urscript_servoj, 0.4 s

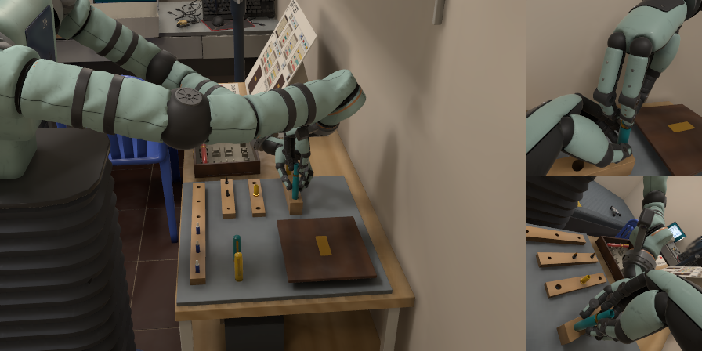R joints 76 23 -55 43 138 -104 -56, 554 -58 110, 0 0 -100, -46 89 0, 8, tips 13 29 104, 20 48 105, 5 50 105. L joints 49 27 -55 83 43 -31 93, 552 -54 67, -1 -82 -58, -100 1 0, 9, tips 13 -28 105, 20 -50 106, 5 -50 106. Torso joints 285. Base. Camera 391 -1082 661, 8 87 -48, 100 -9 0
servoj([1.3262, 0.4072, -0.9618, 0.7475, 2.4048, -1.8230, -0.9740]) # right
rq_move(231) # right
set_thumb([0.013, 0.029, 0.104]) # right
set_index([0.020, 0.048, 0.105]) # right
set_middle([0.005, 0.050, 0.105]) # right
servoj([0.8529, 0.4690, -0.9673, 1.4473, 0.7478, -0.5363, 1.6184]) # left
rq_move(226) # left
set_thumb([0.013, -0.028, 0.105]) # left
set_index([0.020, -0.050, 0.106]) # left
set_middle([0.005, -0.050, 0.106]) # left
set_torso([0.285])
set_base([0.000, 0.000, 0.0000])

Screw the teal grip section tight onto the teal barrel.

servoj([1.1975, 0.6679, -1.0307, 1.3061, 1.9612, -1.2097, -0.3122]) # right
rq_move(255) # right
set_thumb([0.013, 0.037, 0.102]) # right
set_index([0.019, 0.044, 0.103]) # right
set_middle([0.005, 0.046, 0.103]) # right
servoj([0.8514, 0.4700, -0.9665, 1.4496, 0.7467, -0.5361, 1.6186]) # left
rq_move(255) # left
set_thumb([0.014, -0.037, 0.102]) # left
set_index([0.019, -0.043, 0.104]) # left
set_middle([0.005, -0.046, 0.104]) # left
